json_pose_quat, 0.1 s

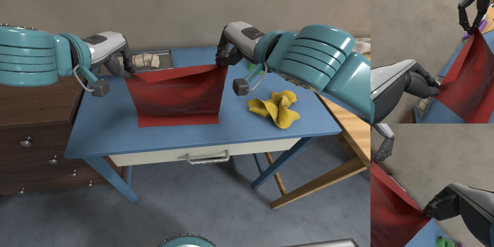R 547 -137 1006, 49 13 -86, 83 22 51, 0, tips 15 42 124, 23 49 125, 4 50 126. L 550 96 989, 34 -16 -93, -84 39 -38, 0, tips 14 -36 126, 21 -50 125, 4 -51 126. Base. Head -6 54. Camera 178 -7 1263, 58 -6 -81, -10 -99 0
{"right": {"position": [0.547, -0.137, 1.006], "rotation": [0.160, 0.588, 0.765, 0.208], "gripper": 0.000, "thumb": [0.015, 0.042, 0.124], "index": [0.023, 0.049, 0.125], "middle": [0.004, 0.050, 0.126]}, "left": {"position": [0.550, 0.096, 0.989], "rotation": [0.102, -0.526, 0.829, -0.163], "gripper": 0.000, "thumb": [0.014, -0.036, 0.126], "index": [0.021, -0.050, 0.125], "middle": [0.004, -0.051, 0.126]}, "base": [0.000, 0.000, 0.000], "head": [-0.100, 0.948]}

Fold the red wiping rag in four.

{"right": {"position": [0.559, -0.137, 0.995], "rotation": [0.162, 0.588, 0.763, 0.214], "thumb": [0.016, 0.059, 0.118], "index": [0.020, 0.037, 0.120], "middle": [0.005, 0.044, 0.123]}, "left": {"position": [0.561, 0.096, 0.977], "rotation": [0.102, -0.525, 0.829, -0.163], "thumb": [0.017, -0.057, 0.118], "index": [0.020, -0.039, 0.121], "middle": [0.005, -0.046, 0.123]}}
